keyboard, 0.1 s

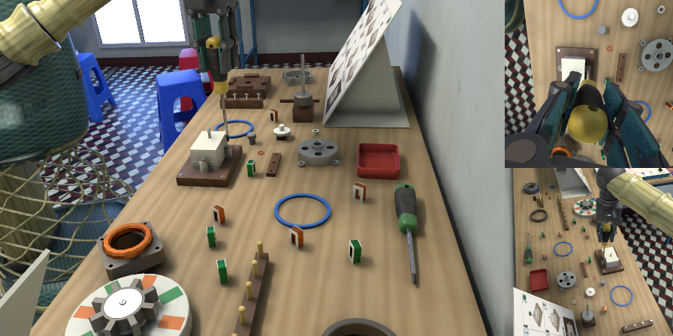R -78 207 741, 0 100 -1, 90 0 -43, 30. Camera 423, -4 51 86, 100 8 0

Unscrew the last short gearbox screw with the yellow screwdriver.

> d1 e11 x9
